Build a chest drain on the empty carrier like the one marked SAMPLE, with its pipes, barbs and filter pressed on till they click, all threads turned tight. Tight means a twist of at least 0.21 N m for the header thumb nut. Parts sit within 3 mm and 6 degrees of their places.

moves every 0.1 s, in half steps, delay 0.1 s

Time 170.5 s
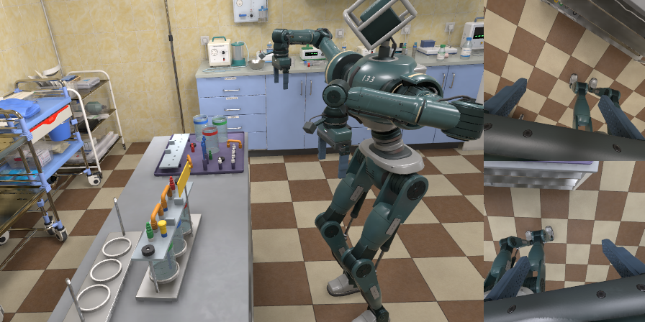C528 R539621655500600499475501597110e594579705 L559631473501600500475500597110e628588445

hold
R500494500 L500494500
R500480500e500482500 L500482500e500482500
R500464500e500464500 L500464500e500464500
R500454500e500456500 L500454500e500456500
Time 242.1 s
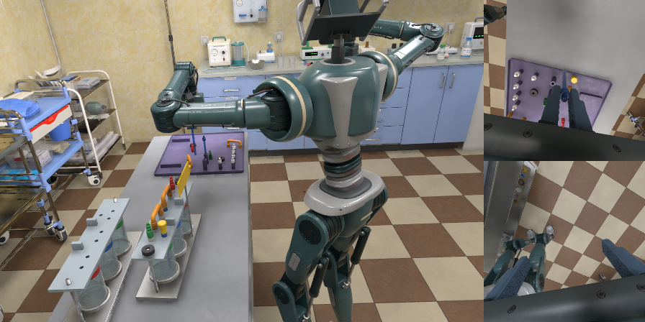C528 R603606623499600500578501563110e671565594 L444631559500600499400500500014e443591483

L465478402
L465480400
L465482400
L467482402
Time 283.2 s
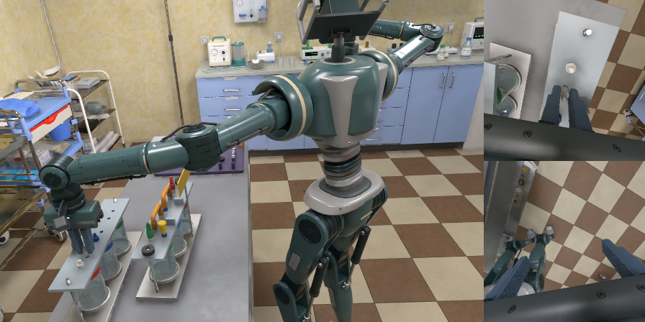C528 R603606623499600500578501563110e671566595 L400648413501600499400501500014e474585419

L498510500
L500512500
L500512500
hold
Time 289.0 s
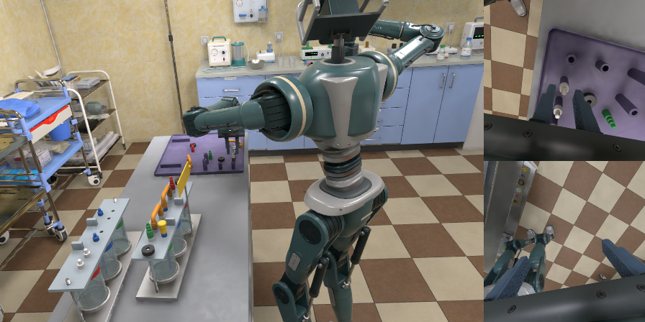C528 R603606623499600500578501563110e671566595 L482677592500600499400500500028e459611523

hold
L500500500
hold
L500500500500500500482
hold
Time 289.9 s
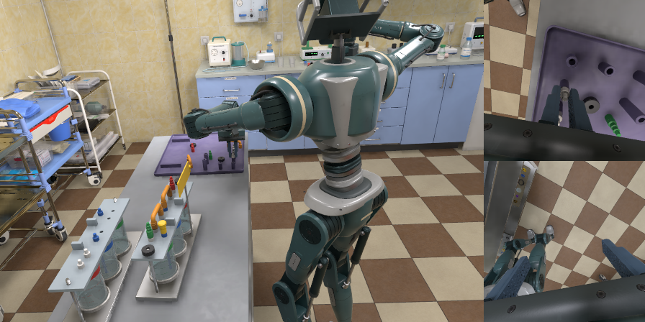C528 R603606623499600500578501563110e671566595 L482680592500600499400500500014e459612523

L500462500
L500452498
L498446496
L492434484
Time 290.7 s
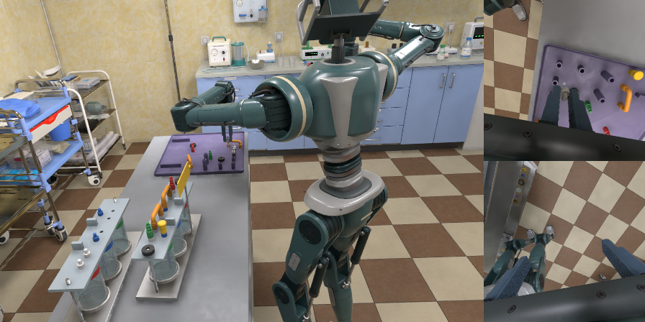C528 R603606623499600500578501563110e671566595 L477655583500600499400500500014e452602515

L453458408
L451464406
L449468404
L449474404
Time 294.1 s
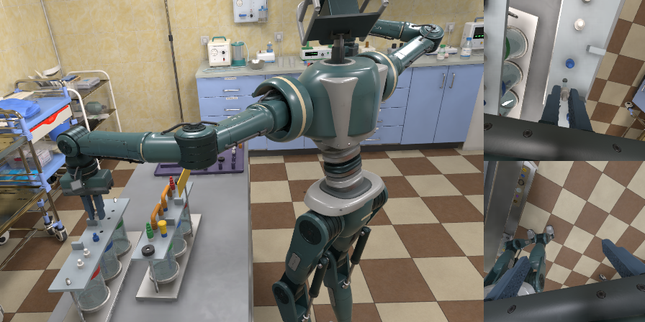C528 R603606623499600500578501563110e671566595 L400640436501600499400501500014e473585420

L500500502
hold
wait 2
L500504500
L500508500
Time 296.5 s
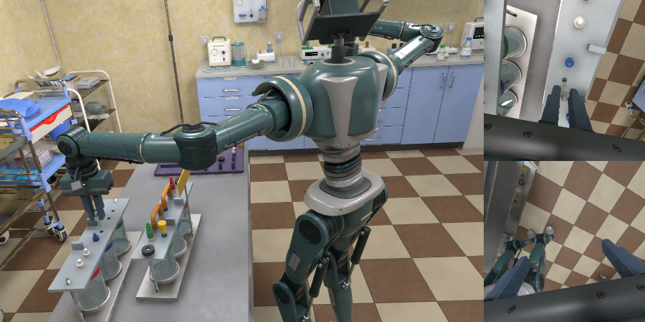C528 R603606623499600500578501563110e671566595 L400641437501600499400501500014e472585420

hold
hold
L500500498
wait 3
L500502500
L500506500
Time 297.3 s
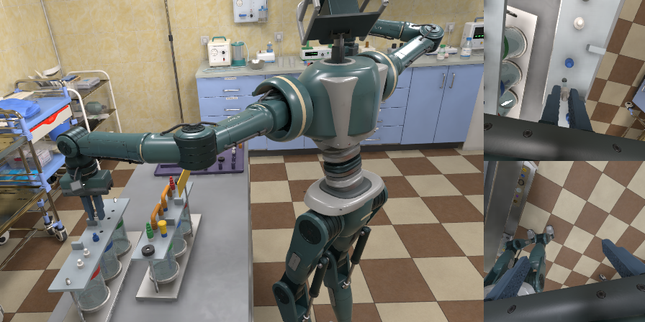C528 R603606623499600500578501563110e671566595 L400641437501600499400501500014e472585420

L502510498500500498500
L502512498
L500512500
L500512500
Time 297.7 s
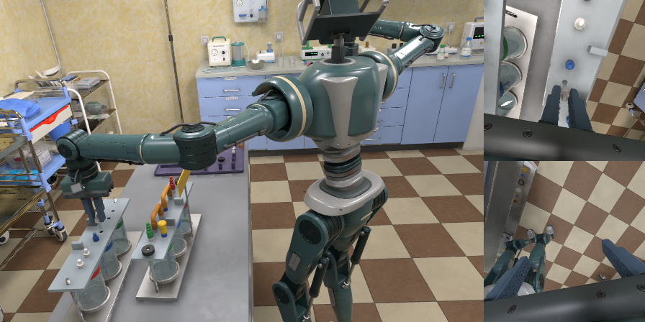C528 R603606623499600500578501563110e671566595 L400643436501600499400501500014e472585420

L500512500
L500510500
L500510500
L500512500
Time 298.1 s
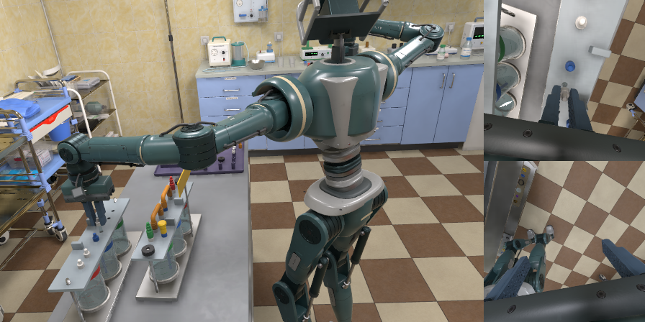C528 R603606623499600500578501563110e671566595 L400645436502600499400502500014e472585420

L500512500
L500510500
L500510500
L500512502
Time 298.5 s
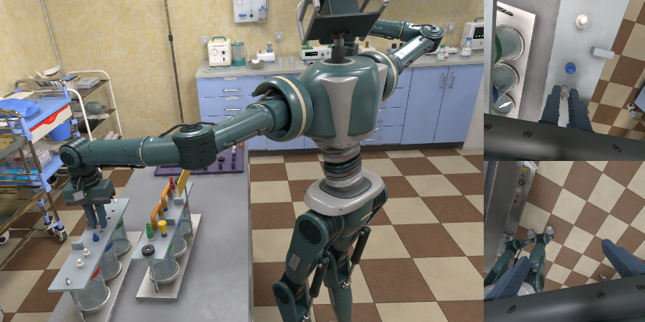C528 R603606623499600500578501563110e671566595 L400648436501600499400501500014e472585420

L500512502
L500510500
L500510500
hold
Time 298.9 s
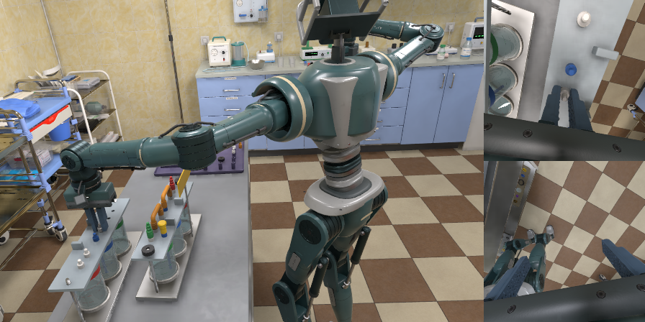C528 R603606623499600500578501563110e671566595 L400650437502600499400502500014e472585421

hold
L500502498502500500514
hold
L500502500500500500500
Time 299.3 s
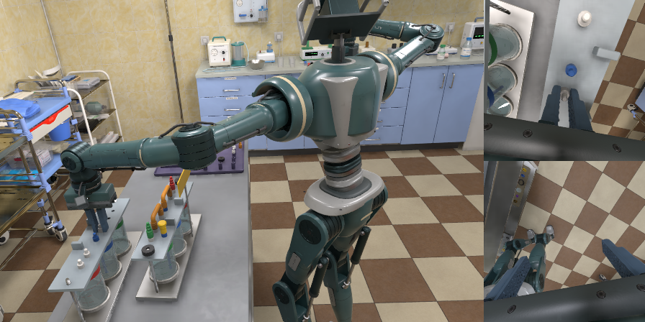C528 R603606623499600500578501563110e671566595 L400651436501600500400501500020e472585420

hold
hold
L500492500
L500482500
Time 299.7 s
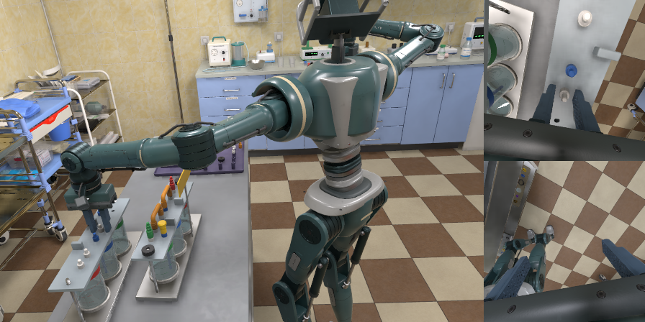C528 R603606623499600500578501563110e671566595 L400651437501600500400501500028e472585421

L506464512
L516446532
L528450558
L541470580
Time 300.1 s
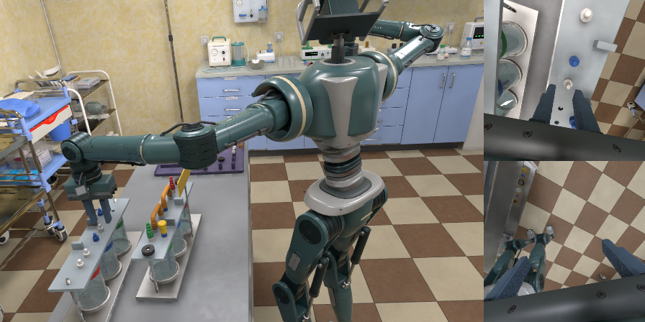C528 R603606623499600500578501563110e671566595 L402644440501600500400501500028e473584420

L549488594
L549498598
L549502600e486508510
L549504600e480514514
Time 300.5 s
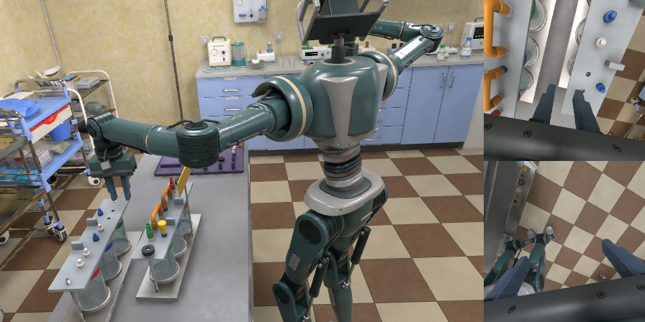C528 R603606623499600500578501563110e671566595 L413640462501600499400501500028e473584420

L549506598
L549506598
L549508598
L547508598
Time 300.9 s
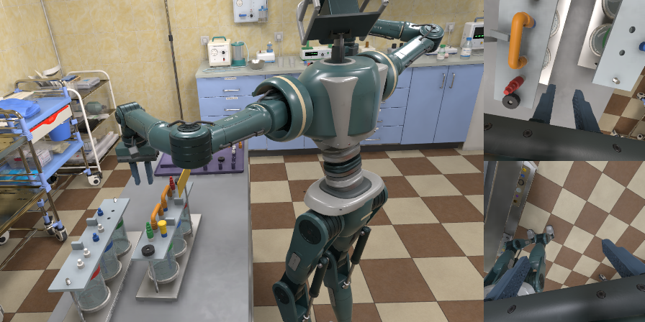C528 R603606623499600500578501563110e671566595 L422641481501600499400501500028e469585423

L547508598500500500500
L549510596
L549512596
L549512598
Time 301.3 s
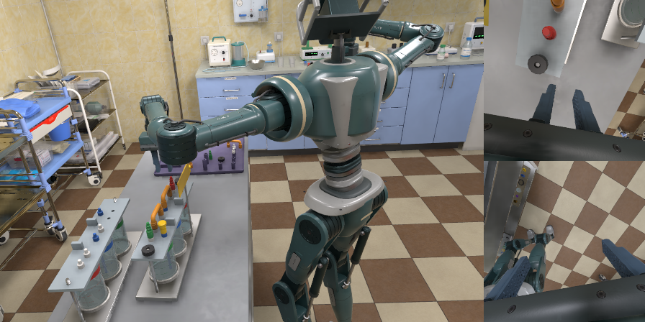C528 R603606623499600500578501563110e671566595 L432643502501600499400501500028e459588433

L549510598
L549512598500500500500
L547512596
L547512596
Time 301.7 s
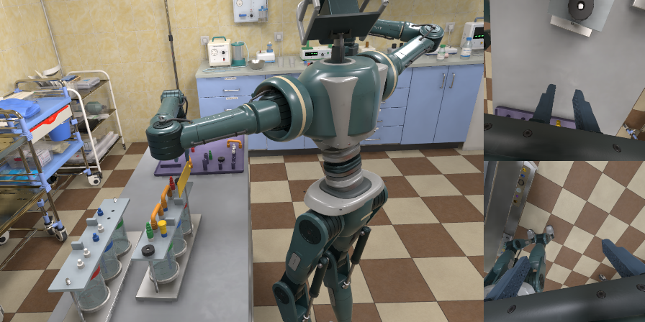C528 R603606623499600500578501563110e671566595 L444646527500600499400500500028e447594455

L549514598500500500500e475514600
L549514598
L547514596
L547516596
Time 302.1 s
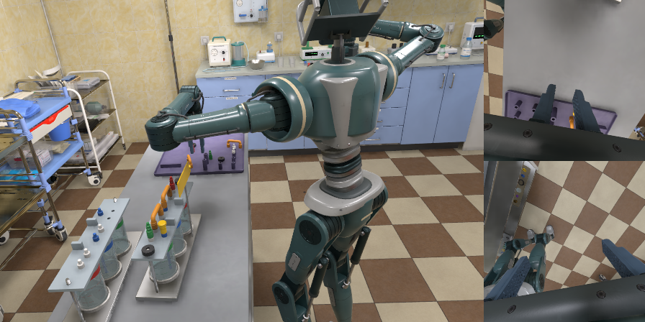C528 R603606623499600500578501563110e671566595 L455649548501600499400501500028e443598478

L549518596
L547518596
L547520596
L549522596
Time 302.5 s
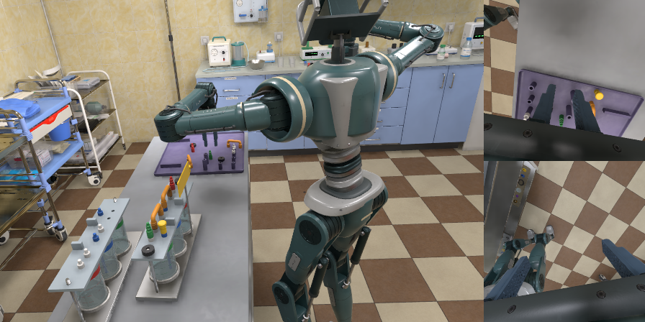C528 R603606623499600500578501563110e671566595 L464652567501600499400501500028e445600495

L547526594500500502500
L547530594
L545536592
L543544588
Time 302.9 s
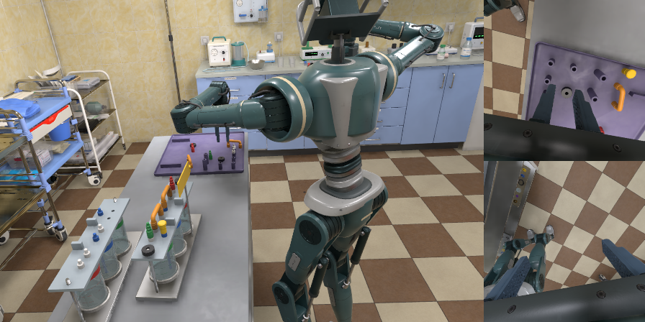C528 R603606623499600500578501563110e671566595 L474658588500600498400500500028e453603517

L532550568
L520548544
L508534522
L502516506
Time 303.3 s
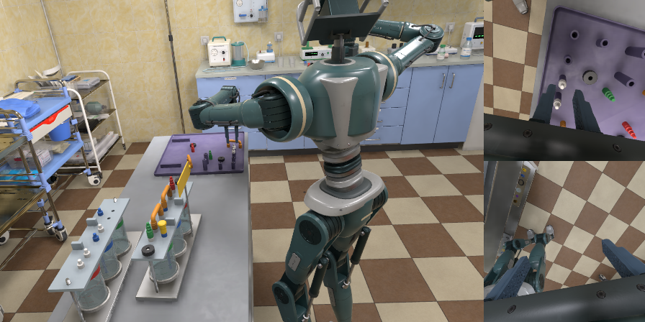C528 R603606624499600500578501563110e671566595 L482668603500600498400500500028e464608531

hold
L498500500
hold
hold
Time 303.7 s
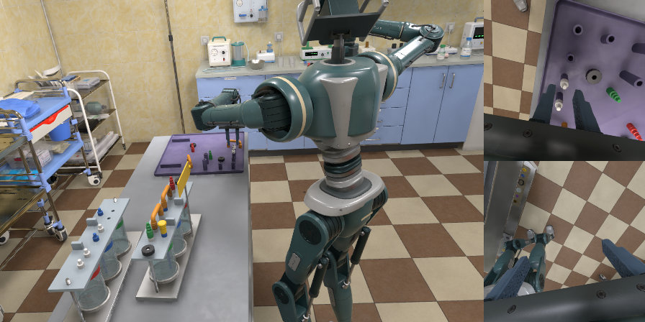C528 R603606623499600500578501563110e671566595 L482670603500600498400500500028e465608532

L500512500
L500530500
L500540500
L500542502
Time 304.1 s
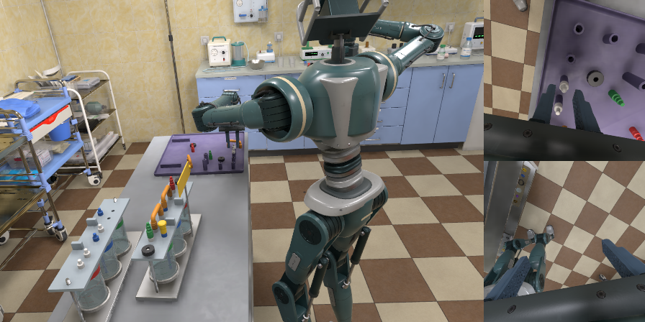C528 R603606623499600500578501563110e671566595 L482676603500600498400500500028e466611532

L500530502
hold
hold
L498500500500500500482
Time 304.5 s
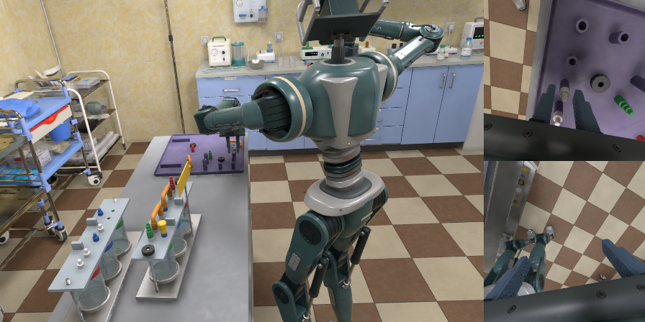C528 R603606623499600500578501563110e671566595 L482680604500600498400500500028e467613532

L498500500
hold
hold
hold
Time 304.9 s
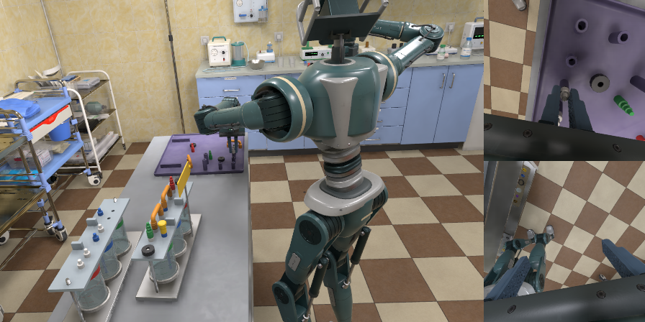C528 R603606623499600500578501563110e671566595 L482680604500600498400500500014e467613532

L500486500
L500468500
L500454500
L500448498
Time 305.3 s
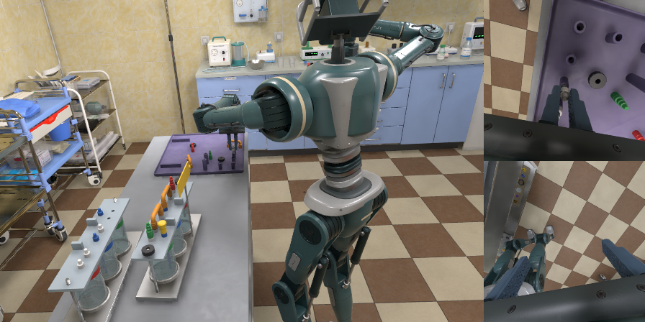C528 R603606623499600500578501563110e671566595 L482674604500600498400500500014e466610532

L492446482
L478446458500498500500
L466450434
L457458420500498500500
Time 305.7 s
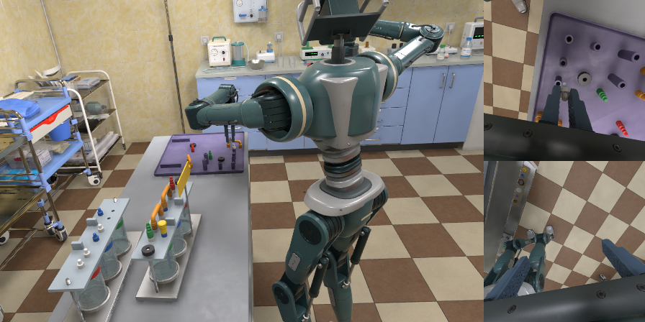C528 R603606624499600500578501563110e671566595 L479663598500600499400500499014e461606528

L453466412498496498500
L451472410498496498500
L449476408498496500500
L451478408500496500500
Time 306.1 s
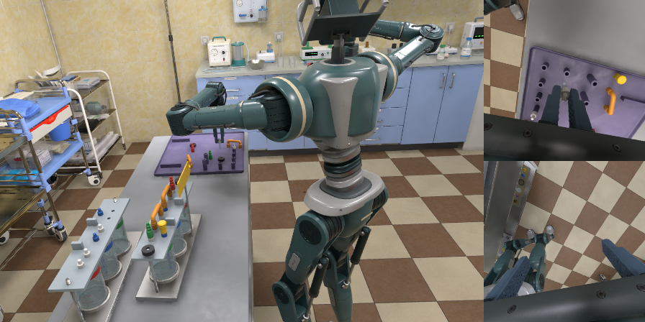C528 R603606623499600500578501563110e671566595 L468656578500600499400500497014e449603509

L451478408500496500500
L451480408498496498500
L451480408498496498500
L449482408498494500500
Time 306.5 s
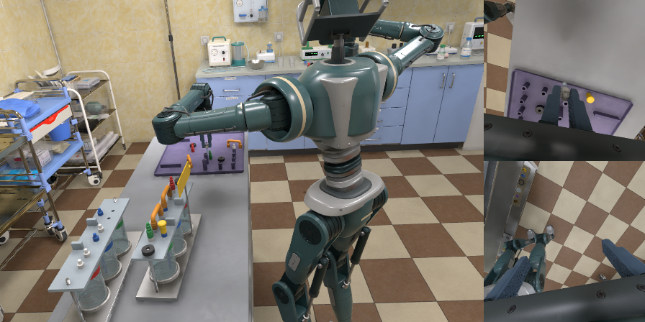C528 R603606623499600500578501563110e671566595 L456650555500600499400500493014e443599482

L449482410500494500500
L449482408500494500500
L451482408500494500500
L451484408498494500500
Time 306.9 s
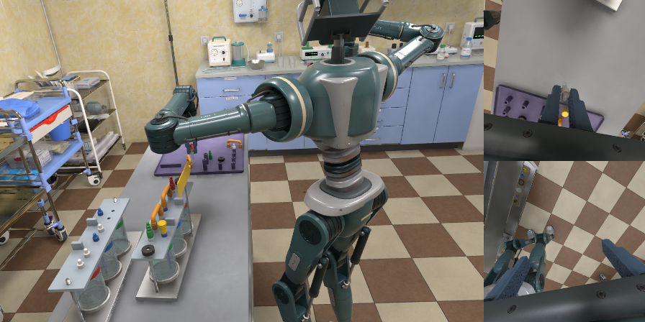C528 R603606623499600500578501563110e671566595 L447647538500600499401500489014e444596466

L451484410498494500500
L449484410500494500500
L449484408500496500500
L449484406500496500500
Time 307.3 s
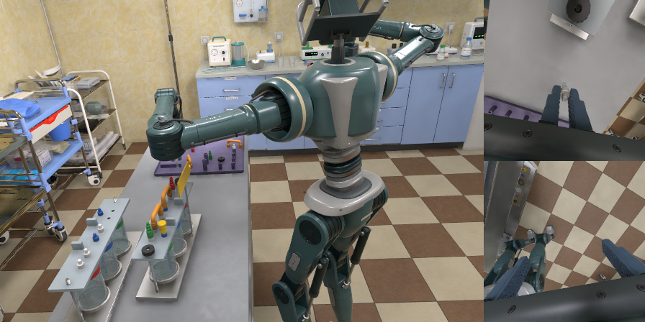C528 R603606623499600500578501563110e671566595 L436643518500600499401500485014e450592447

L449484408500494500500
L449486408500494500500
L449488408498494500500
L449488408498494500500
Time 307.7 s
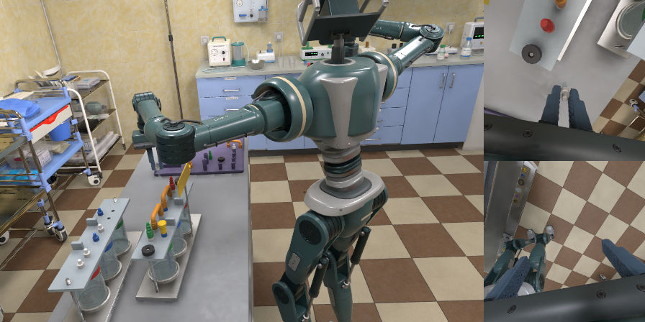C528 R603606623499600500578501563110e671566595 L425640497501600499402500481014e459588433

L449488408500496500500e530496464
L449490408500496500500
L449492408500496502500
L449496406498496502500
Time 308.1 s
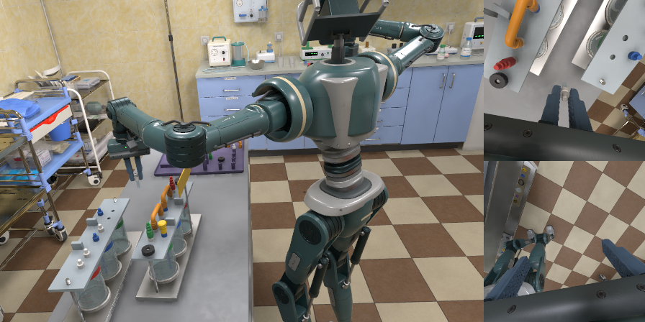C528 R603606623499600500578501563110e671566595 L412637474501600499403501477014e467586424

L449500408498496500500
L449504408500496500500
L458514422
L472524446
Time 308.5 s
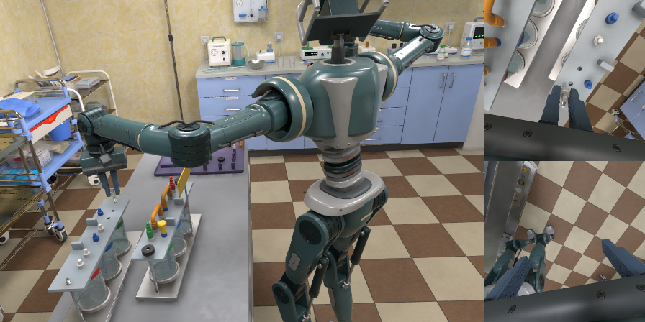C528 R603606623499600500578501563110e671566595 L402638455501600500403501475014e469585423

L484520472498498502500
L494508490
hold
hold
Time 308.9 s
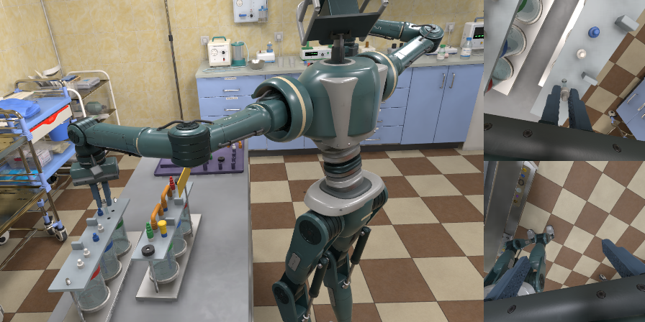C528 R603606623499600500578501563110e671566595 L400641451500600499403500474014e469585423

L500500502
L500504502
L500508502
L498510502
L498512502
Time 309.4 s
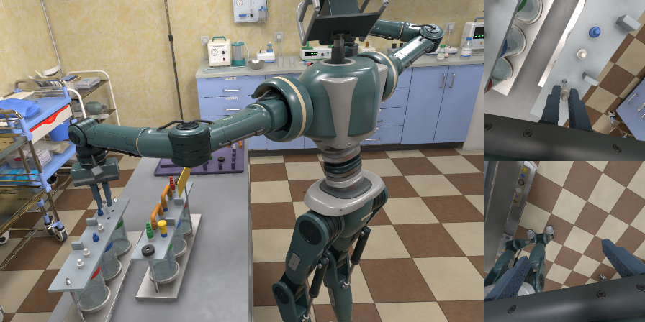C528 R603606623499600500578501563110e671566595 L400642451500600499403500474014e469585423

L500512500
L500512500
L500510500
L500510500
